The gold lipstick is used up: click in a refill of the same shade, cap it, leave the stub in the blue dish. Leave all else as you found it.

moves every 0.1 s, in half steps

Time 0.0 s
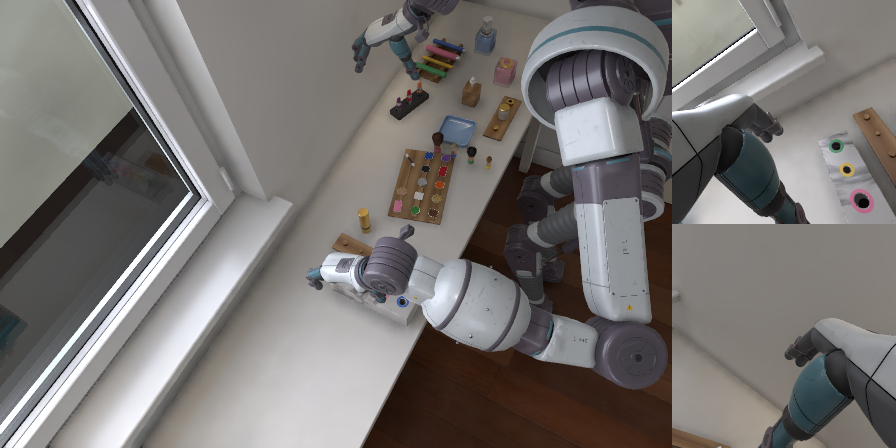C558 R500730499500600500408500538119t521486652i530630654m506630655e541672603 L471768372500600501593500462119t521513652i530370654m506370654e595748323

hold
B497502500
B490506498
B480513496
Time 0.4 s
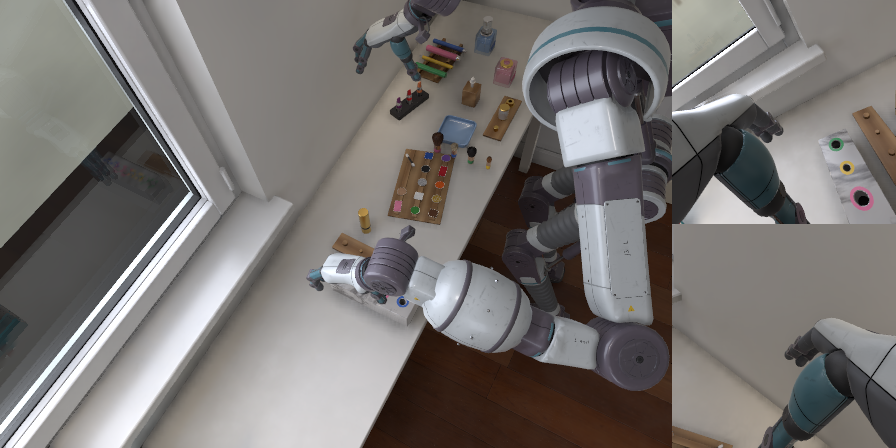C558 R501731498501600500408501539119t521486652i530630654m506630655e543672601 L472768371500600500592500462119t521513652i530370654m506370654e596748322

B469520495
B460526494
B453530493
B448533492
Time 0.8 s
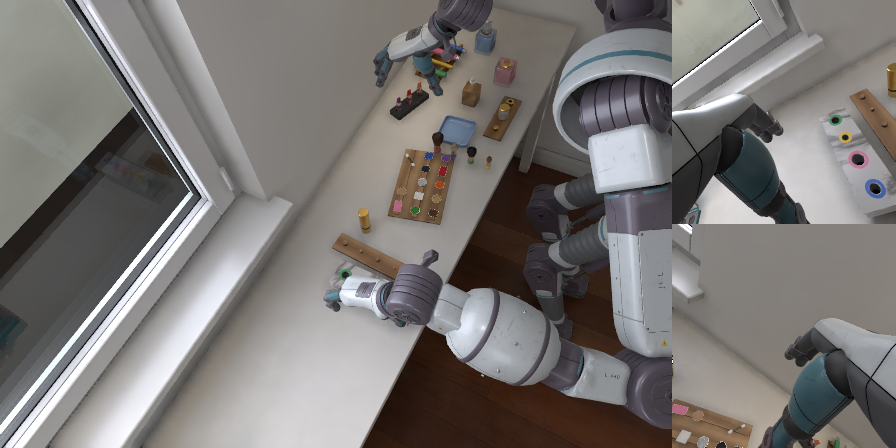C558 R515730482500600500409500540119t521486652i530630654m506630655e556672587 L483768355500600501592500460119t521513652i530370654m506370654e604748307

B445535492
B445535491
B446535491
B449533492
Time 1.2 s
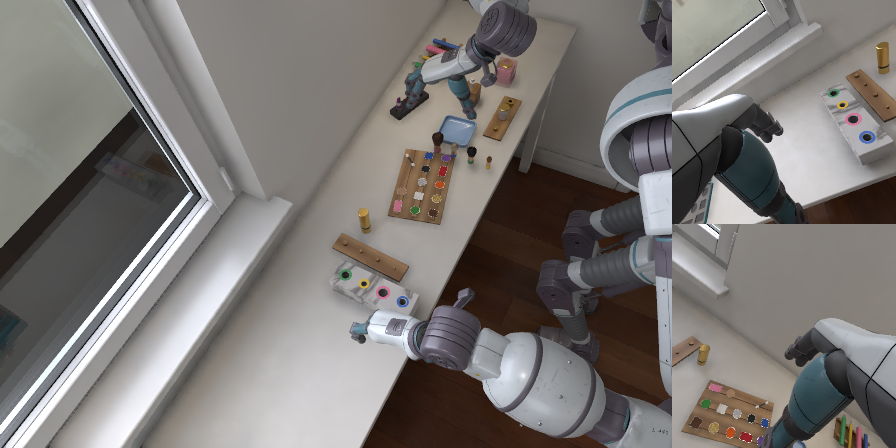C558 R529730464500600500409500543119t521486652i530630654m506630655e575672566 L495768338500600501591500458119t521513652i530370654m506370654e616748284

B453530493
B460525494
B469520495
B478514496
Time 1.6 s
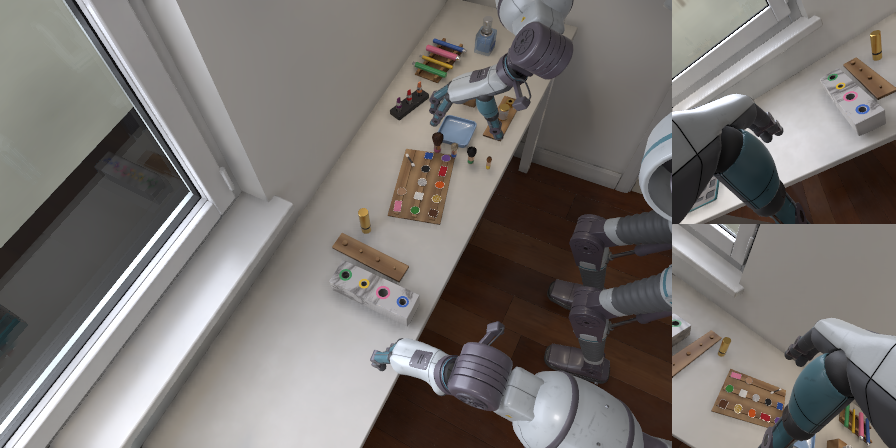C558 R543730447500600500410500544119t521486652i530630654m506630655e589672549 L505768322500600501590501456119t521513652i530370654m506370654e625748268

B488507498
hold
hold
hold
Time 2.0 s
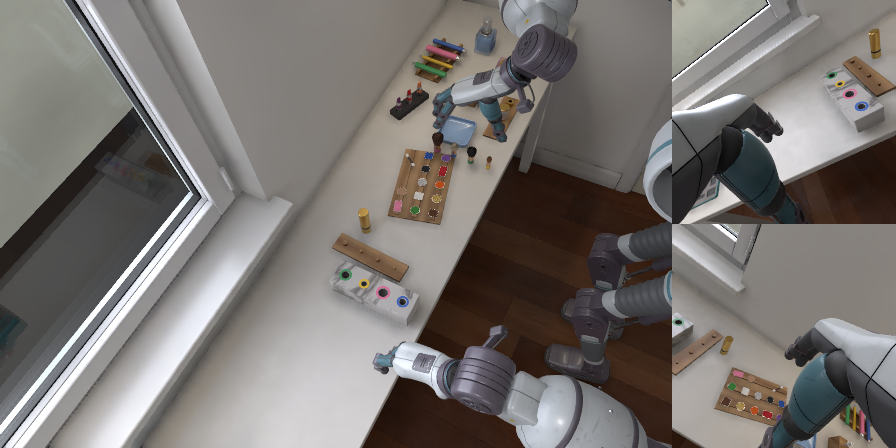C558 R543730447500600500410500545119t521486652i530630654m506630655e591672547 L506768322500600501590500456119t521513652i530370654m506370654e627748265

hold
hold
hold
hold
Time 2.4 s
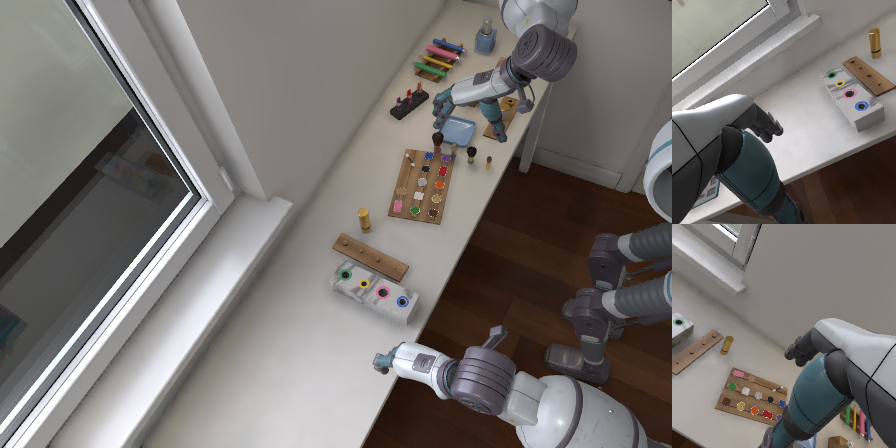C558 R543730446500600500410500544119t521486652i530630654m506630655e591672547 L506768321500600501590500456119t521513652i530370654m506370654e627748265

hold
hold
hold
Lm500501500
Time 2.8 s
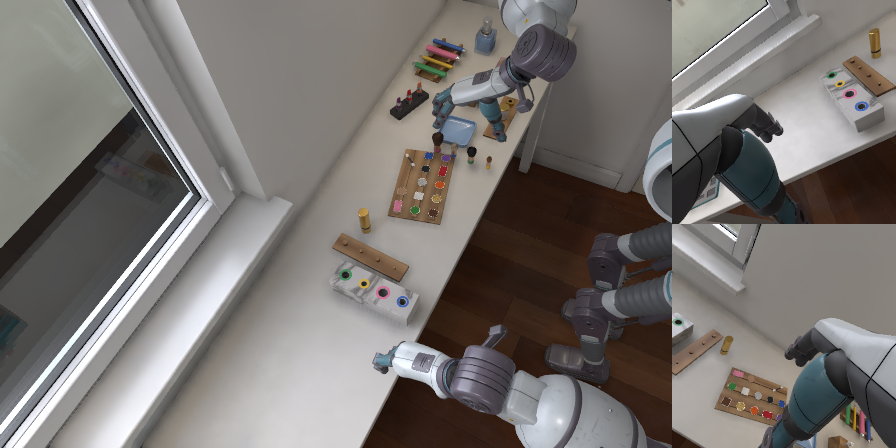C558 R543730447500600500410500545119t521486652i530630654m506630655e591672547 L506768321500600501590500456119t521513652i530370654m506370654e627748265

Li497500500m500518500
Li494500500m501556481
Li493500499m502566457
Li495500499m502550443
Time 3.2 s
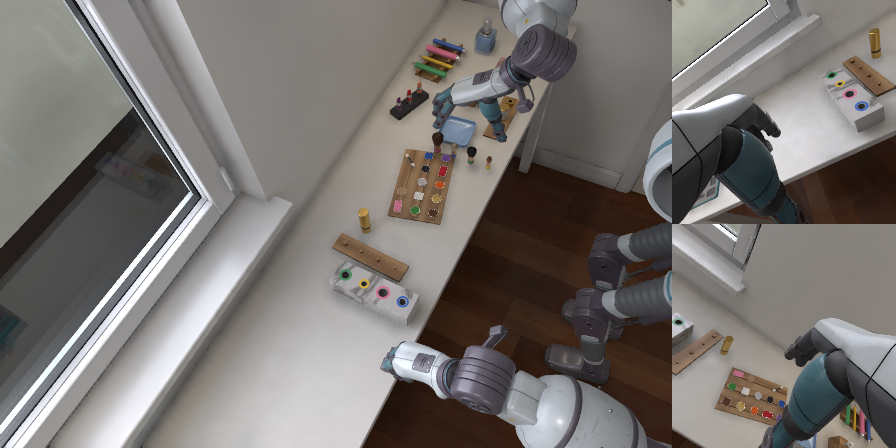C558 R543730446500600500410500545119t521486652i530630654m506630655e591672547 L506768321500600501590500456091t521514652i523371653m507434623e627748265

Lm502520459
hold
hold
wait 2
Ri498500500m500490500
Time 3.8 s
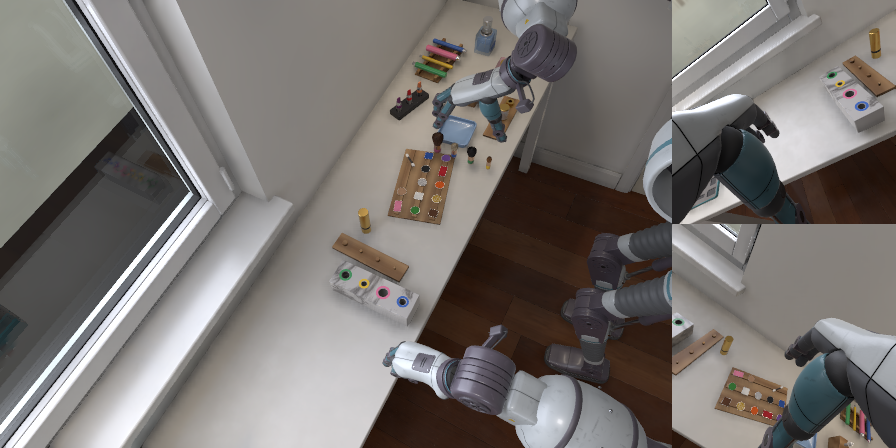C558 R543730446500600500410500545119t521486652i530630654m506630655e591672547 L506768321500600501590500456086t521514652i522371653m508445594e627748265

Ri496500500m500463493 Lm500500499
Ri493500499m501436468
Ri494500499m502440450
Rm503466450
